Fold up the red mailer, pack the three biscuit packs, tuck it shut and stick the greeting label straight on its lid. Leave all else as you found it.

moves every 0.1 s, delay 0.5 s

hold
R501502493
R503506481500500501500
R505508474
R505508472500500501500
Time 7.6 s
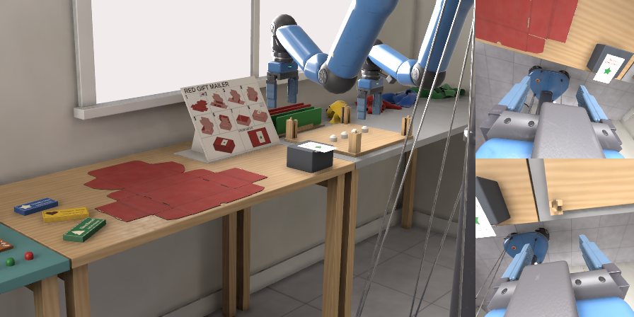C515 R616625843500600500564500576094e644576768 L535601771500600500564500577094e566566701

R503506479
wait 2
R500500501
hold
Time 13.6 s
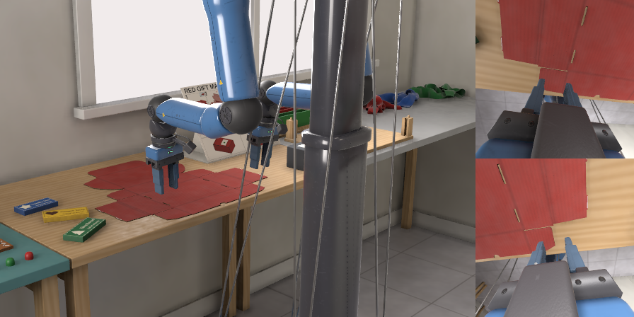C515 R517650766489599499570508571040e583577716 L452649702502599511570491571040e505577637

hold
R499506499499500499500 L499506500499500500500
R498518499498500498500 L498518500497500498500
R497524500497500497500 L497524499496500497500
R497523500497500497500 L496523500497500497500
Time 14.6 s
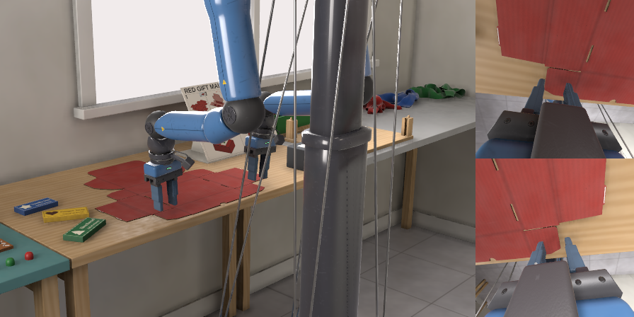C515 R516658765492600495570509571040e581578718 L451658700504600507570492571040e503578640

hold
hold
R498502496 L503501501
R495500493 L504499503
R494499492 L506499505
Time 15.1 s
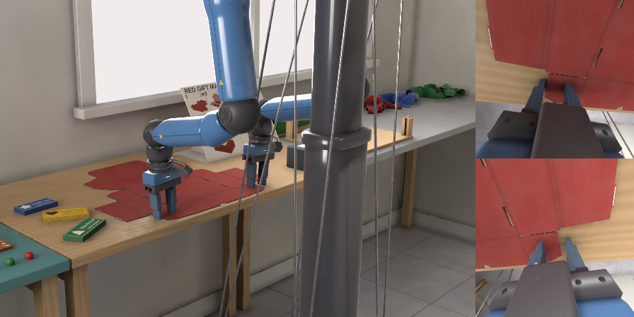C515 R515663765494600495570508571040e578579721 L451663700505600506570492571040e500579643

R495499494499500501500 L505499505
R497497497 L503496503
R497493497 L503493503
R496489497 L503490504
R496486496 L504486504
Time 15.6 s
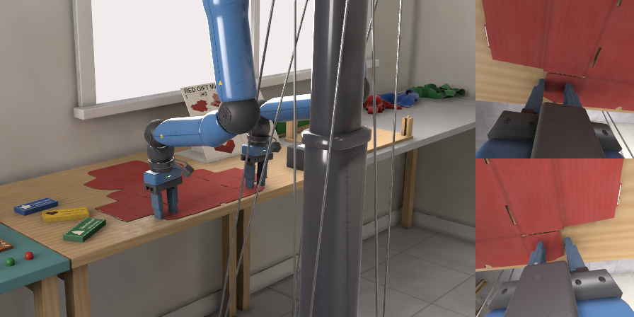C515 R514663763494600495570508571041e579579721 L452663701505600505570493571041e500579642

R494483494 L506483506
R492482493 L508482508
R489481490497500502500 L510482511502500497500
R487481487496500504500 L513482513504500496500
R485483485495500505500 L515484515506500495500
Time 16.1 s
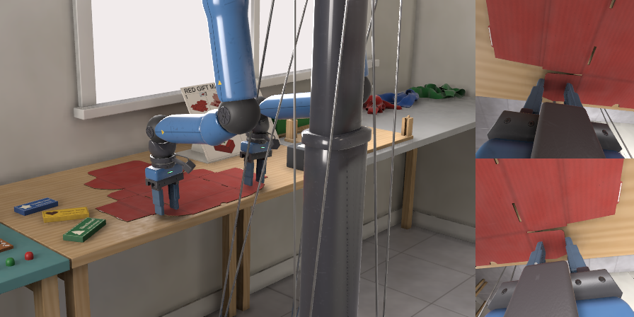C515 R514659762495600495570507571042e580579721 L452659701504600505570493571042e501579641

R483486484493500506500 L516487517506501494500
R482490483493500507500 L518491518507501493500
R481494482493500507500 L518494519507500493500
R481499482493499507500 L518499519507500493500
R481503482493499507500 L518503519507500493500
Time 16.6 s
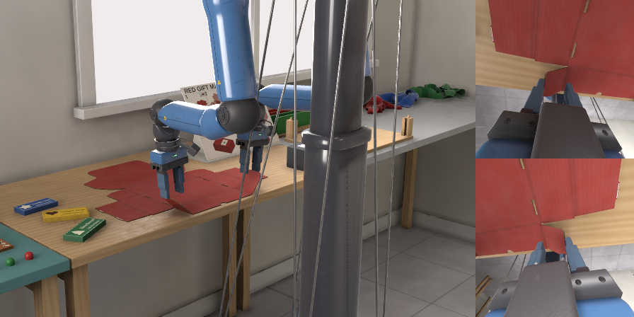C515 R510649758493599493570510570042e581579722 L456649705507600507570490571041e500578639

R482507483493500506500 L517507518506500493500
R483511484494500506500 L516511517506500494500
R486516487 L513516514504500496500
R488516490 L510517511
R492516492499500501500 L508516508
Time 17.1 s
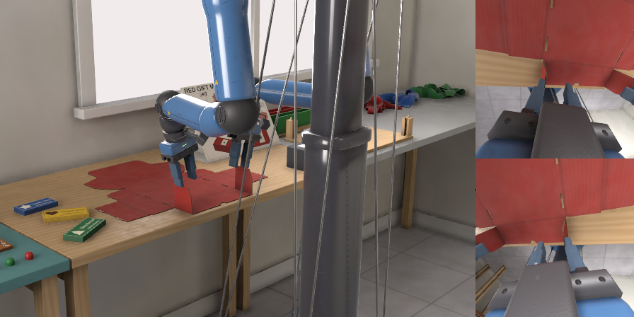C515 R501643749482597482568525569040e581579723 L466644715517597518568475569039e499578638

R495517494 L506517505
R497517496 L504517503
R499517498 L502517501
R500515500 L500515500
R501509502 L498509499
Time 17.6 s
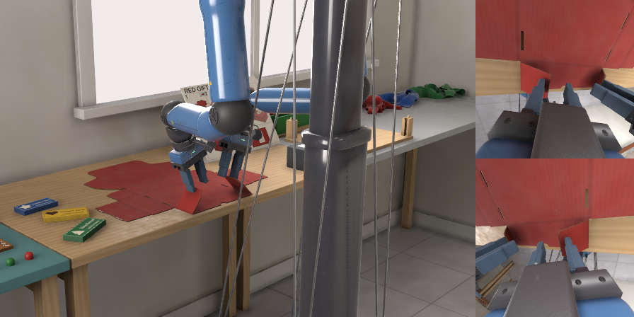C515 R492651742476594476566534567040e579580726 L473651723524594524566467567040e496579639

R503494504 L496494497
R506482507 L493482494
R510478511 L489478489
R515480515501500499500 L486480485499500501500
R517487517504500496500 L484486483496500504500
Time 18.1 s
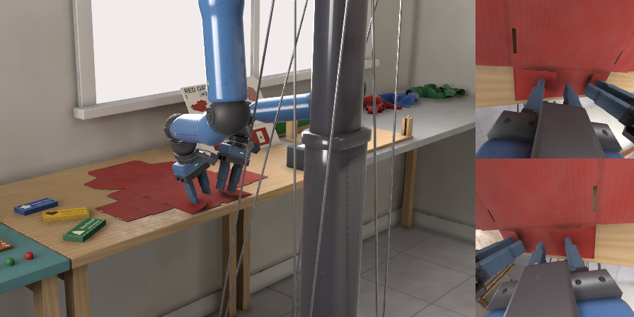C515 R492659740476594475566535567040e577580727 L474659723524594524566466567039e494579641

R518494517507500493500 L483494482493500507500
R516500516507500493500 L484500483492500507500
R513501515507500495500 L486501486494500506500
R508486510506501500500 L491486492500499506500
R503471506506502505500 L494471497505499506500
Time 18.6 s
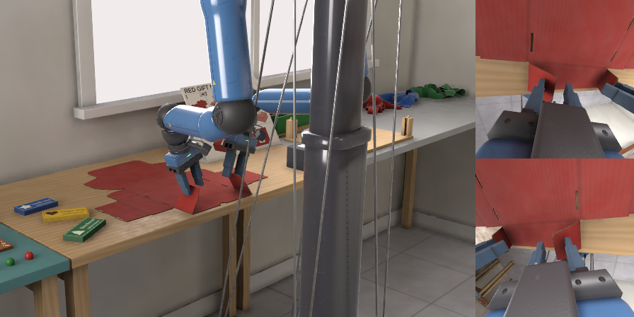C515 R497650746477594477567533567040e580579724 L469650718522595523566468568040e498579639

R499474508505501505500 L491474501505499505500
R493485515503501503500 L485485506503499503500
R483497528502500500500 L472497515500500502500
R476505539501500498500 L460505523498500501500
R471509546501500497500 L453509527497500501500
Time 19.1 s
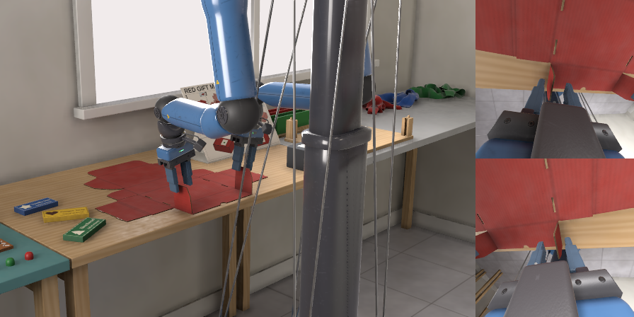C515 R504643754481598490569520569040e585578721 L461643711509598518569481570040e502577635

R470509549502500496500 L450509528496500502500
R471508548502500496500 L450508528497500502500
R472508547502500497500 L452507526497500502500
R473508547503500497500 L452508525497500502500
R473509546502500497500 L454510526497500502500
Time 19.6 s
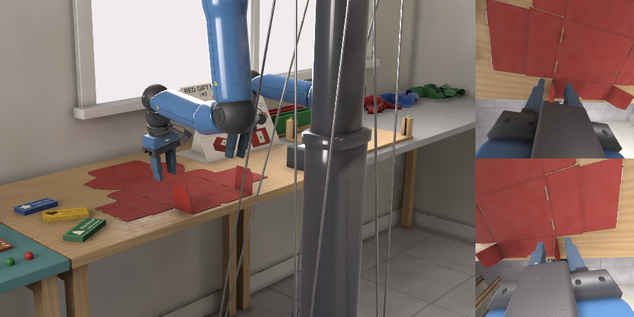C515 R497641768480598494569518570040e576580724 L447641718505598519569482570040e497580644

R478515536501500497500 L463515521497500501500
R485521524500499497500 L475520514496500499500
R493526511498499497500 L488526506496500498500
R499527502497500497500 L498527501497501498500
R501517498498500498500 L502517499498501498500
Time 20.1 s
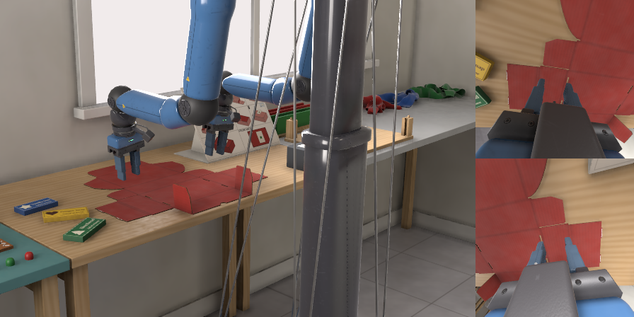C515 R481646795487599497570511570040e551580743 L420646734503599513570489571040e476580667

hold
R501500499
hold
R500501500 L500501500
R500505500 L500506500
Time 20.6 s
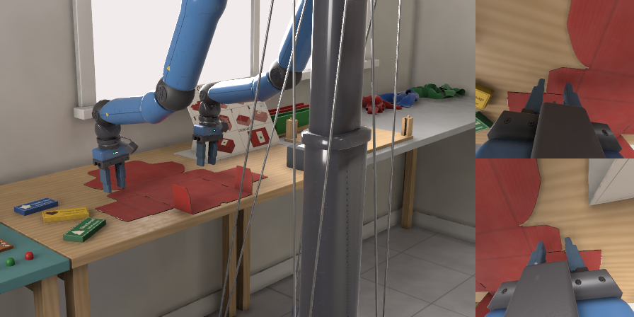C515 R475659804493600494570509571040e536574757 L410659739506600506570492571040e461574682

R500509501 L500510500
R499510501 L500510500500499500500
R499508500 L500508501
R498504497 L502504503
R496502495 L505501505
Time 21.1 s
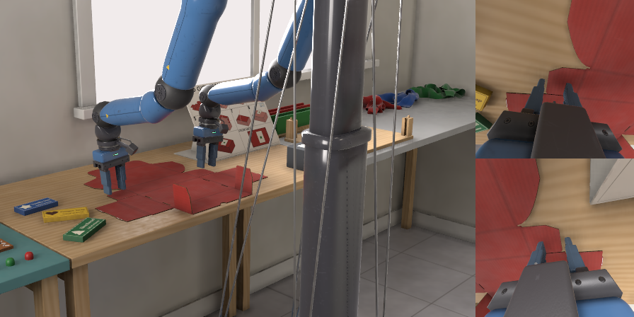C515 R475660804494600493570509571040e535573758 L410660739506600506570492571040e460573683

R495501494 L506501505
R494500494 L505500505
R496497496 L503497503
R497493497 L503493503
R497489496 L504489503
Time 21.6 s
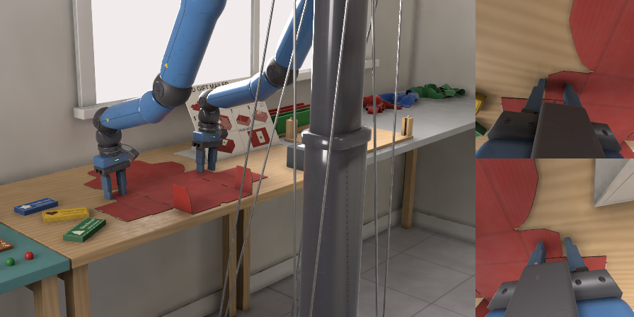C515 R475663804494600494570509571041e533572759 L411663740506600506570492571040e459572685

R497486495 L505485504
R495483494 L506483506
R492482492 L508482508
R490481490498500502500 L511481511503500498500
R488482487497500503500 L513482513504501497500
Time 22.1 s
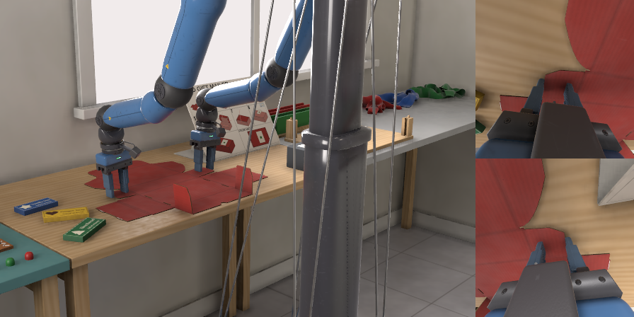C515 R473661803494600494570508571042e534573758 L412661741505600505570493571042e461573684

R485484485495500505500 L515484515505501495500
R484487483493499506500 L516487517506500494500
R483491482493499506500 L517491518506500493500
R482495482493500506500 L518495518507500493500
R482499481493500506500 L518499519507500493500
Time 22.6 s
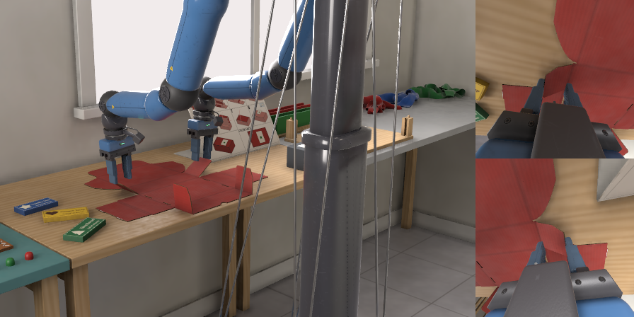C515 R471651800493600494570509570041e535574755 L415651744505600506570492571041e463574683

R482503481494500506500 L518503518506500493500
R482507482494500506500 L517507517506500494500
R484511484494500506500 L516511516506500494500
R487516487496500504500 L513516514
R489517490 L510517512
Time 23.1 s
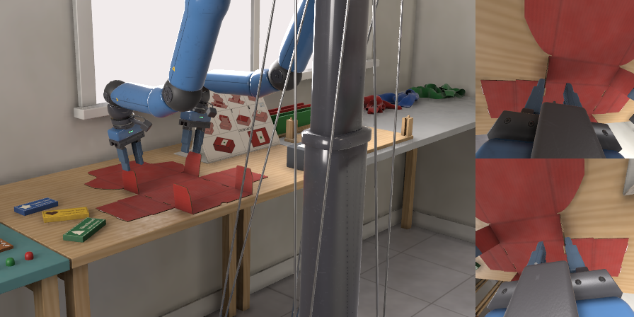C515 R462644791484597484569523569040e535574754 L424644753515598516569478569040e465575683

R492516492 L507516508
R495517494 L506517505
R497517496 L504517503
R499517498 L502517501
R501514500 L500514500
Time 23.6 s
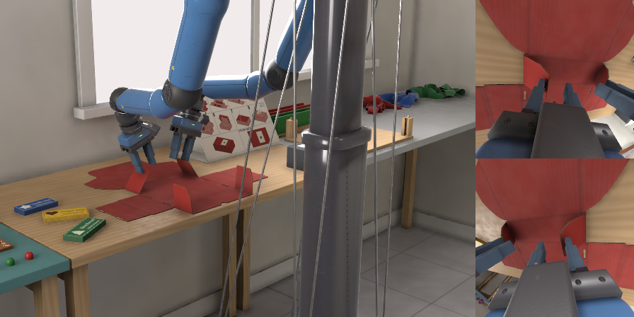C515 R453649782476594476566534567040e532573754 L432650762523594524566467567040e465574686

R501509502 L499509498
R503495504 L496495496
R506482506 L494483493
R511478510 L490477489
R515479515501500499500 L486479485499500501500
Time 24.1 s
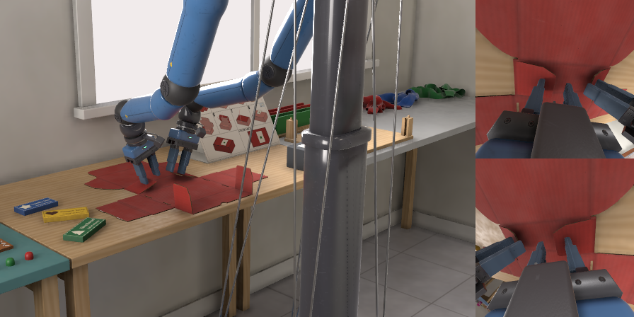C515 R451658780476594476566535567040e528571755 L434658763524594524566466567040e464572689

R517486517504500496500 L484486483496500504500
R517494518507500493500 L483494483493500506500
R516500517507500493500 L484500484493500506500
R513500514506500495500 L486500486494500506500
R509485509506501500500 L491485490500499506500
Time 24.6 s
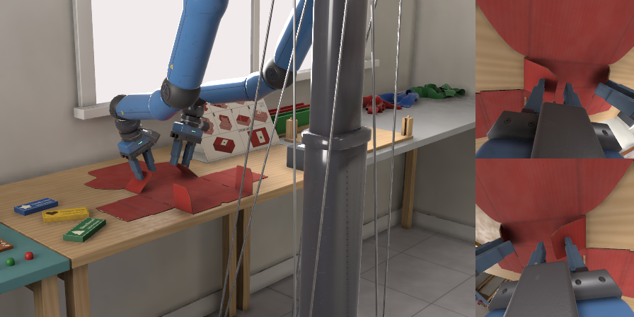C515 R455652784476594476566534567040e531573754 L430652759523594524566467567040e464574686

R508470505506502505540 L496470492505499506540
R516474502505501505500 L499474484504499506500
R527488501504500501500 L500488473501499504500
R542502503503500498500 L498502458498500503500
R555511505503500495500 L497510445496500503500
